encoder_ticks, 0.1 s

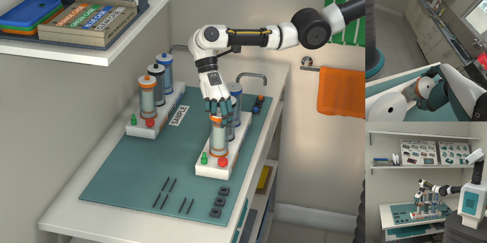R joints 61 12 35 42 -99 -92, 597 -249 989, 0 0 -100, 4 100 0, 61, tips 15 9 124, 23 84 126, 7 85 126, -10 40 66, -22 39 60. Torso joints 456. Base. Camera 1284 1124 1889, -33 -79 -51, -92 39 -1
2748,2179,2442,2531,917,1003,61,15,9,124,23,84,126,7,85,126,-10,40,66,-22,39,60,456,0,0,2048

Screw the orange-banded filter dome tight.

2742,2182,2452,2534,919,1015,49,15,20,124,23,74,126,7,74,126,-10,40,66,-21,39,60,456,0,0,2048
